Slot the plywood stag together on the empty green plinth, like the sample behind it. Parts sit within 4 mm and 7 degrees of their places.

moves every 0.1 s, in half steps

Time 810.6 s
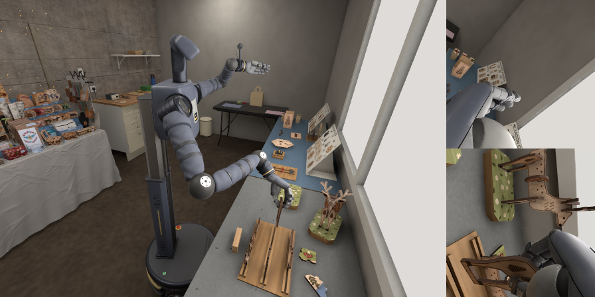C525 R568643424496580440600504498000t518543622i522559624m505557621r488565622l472567609e487604399 L568515579595514472471500404096t515512623i521394624m504394625r487393622l472396602e499544637

R540472579496464506500
R539478577497464508500e545492527
R536480576497462508500
R535482574496462506500
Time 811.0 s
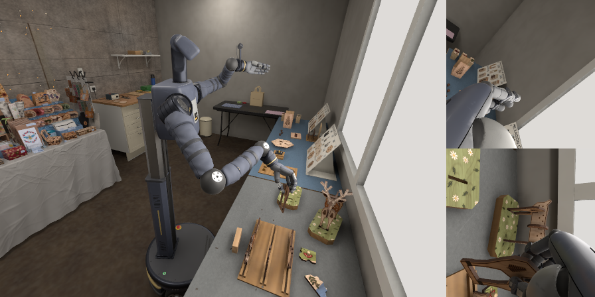C525 R577637440508578438596509525000t518543622i522559624m505557621r488565622l472567609e496603405 L568515579595514472471500404096t515512623i521394624m504394625r487393622l472396602e499544637

R533486573496464506500
R535488572496464506500
R535490572496462506500
R535490572496462506500
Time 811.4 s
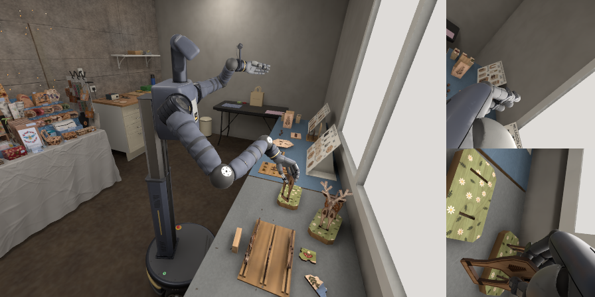C525 R585634456522576439586515549000t518543622i522559624m505557621r488565622l472567609e504602412 L568515579595514472471500404096t515512623i521394624m504394625r487393622l472396602e499544637

R535492572497462508500
R537494572497462508500
R537496572496462506500
R535498574496464506500
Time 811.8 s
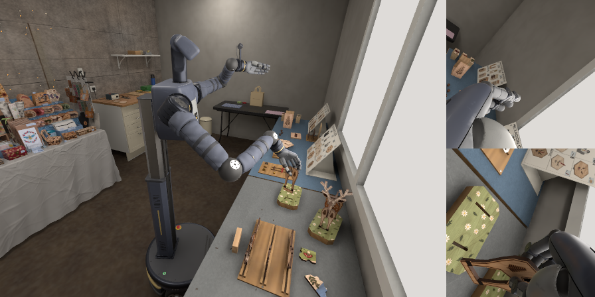C525 R593633472534576444567522571000t518543622i522559624m505557621r488565622l472567609e512599420 L568515579595514472471500404096t515512623i521394624m504394625r487393622l472396602e499544637

R536500576496464506500
R540504579496462506500
R540508579496462506500
R538516575498466505500
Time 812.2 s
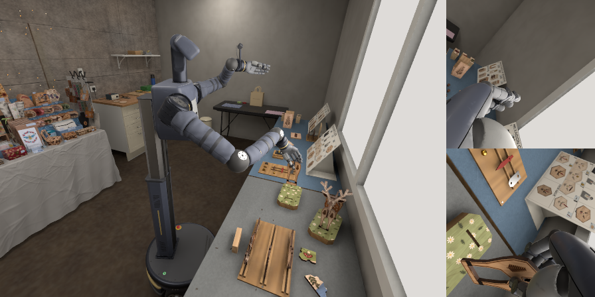C525 R602634489544576452545527585000t518543622i522559624m505557621r488565622l472567609e520595432 L568515579595514472471500404096t515512623i521394624m504394625r487393622l472396602e499544637

R535522568498470505500
R526530550498476505500
R515536533499482503500
R506538515501488502500
